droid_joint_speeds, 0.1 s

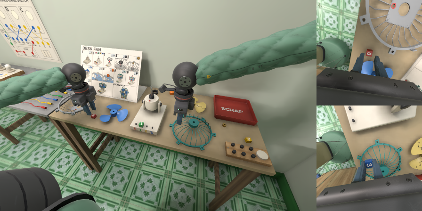R joints 115 18 -112 124 -76 67 2, 530 86 100, 0 -1 -100, 99 11 0, 19. L joints 122 99 -123 132 86 -93 -48, 474 539 51, 0 -1 -100, 99 15 0, 30. Torso joints 521. Camera 138 36 509, 71 27 -65, 36 -93 0

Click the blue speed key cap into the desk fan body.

[-0.03, -0.50, 0.11, -0.26, 0.09, -0.06, 0.28, 1.00, 0.01, 0.00, 0.02, 0.00, 0.02, -0.03, 0.01, 0.73, -0.014]
